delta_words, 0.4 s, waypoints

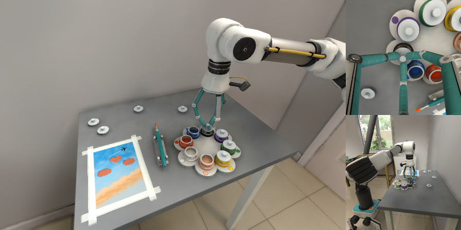R 130 393 447, 0 100 0, -79 0 -62, 13, tips 0 -15 198, 11 6 198, -11 7 198. Base. Camera 441, 1 62 79, 100 -1 0

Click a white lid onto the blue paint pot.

R left 33 up 30 away 60 tipaway 0 open 24t500490501i511506501m489506501 B500500500
